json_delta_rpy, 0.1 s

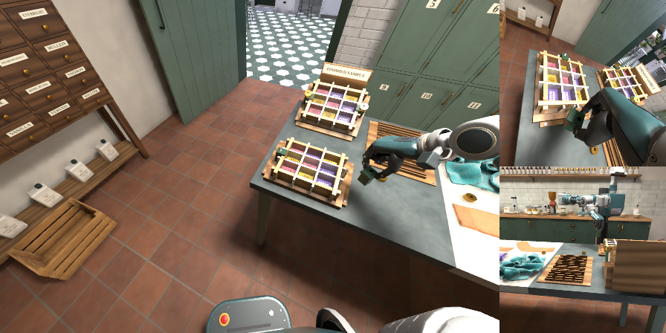R 410 -390 142, -2 0 -100, 93 37 -2, 12, tips 15 27 124, 15 63 125, 7 44 68, -10 40 61, -20 36 58. Base. Camera 127 -13 555, 63 -6 -78, -10 -99 0

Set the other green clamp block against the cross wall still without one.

{"arm": {"position": {"x": 3.4, "y": 1.8, "z": 3.2}, "rotation": {"roll": -0.4, "pitch": -0.4, "yaw": -4.5}, "grip": 0.00}}
